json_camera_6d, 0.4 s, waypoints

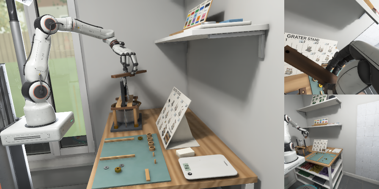R -79 -149 1406, 14 98 13, 76 -2 -66, 32, tips 20 39 176, 34 91 179, 9 92 177, -15 61 79, -31 59 72. Base. Camera 554, -8 -97 -21
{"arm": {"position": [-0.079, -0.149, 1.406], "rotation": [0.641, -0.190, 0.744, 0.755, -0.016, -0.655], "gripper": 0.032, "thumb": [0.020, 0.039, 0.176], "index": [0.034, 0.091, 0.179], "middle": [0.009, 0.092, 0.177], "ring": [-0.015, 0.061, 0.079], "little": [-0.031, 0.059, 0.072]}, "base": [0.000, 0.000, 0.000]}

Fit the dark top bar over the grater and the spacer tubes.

{"arm": {"position": [-0.119, -0.198, 1.489], "rotation": [0.251, -0.219, 0.943, 0.952, -0.121, -0.281], "gripper": 0.017, "thumb": [0.026, 0.075, 0.164], "index": [0.030, 0.069, 0.171], "middle": [0.008, 0.078, 0.171], "ring": [-0.015, 0.062, 0.079], "little": [-0.031, 0.059, 0.072]}, "base": [0.000, 0.000, 0.000]}
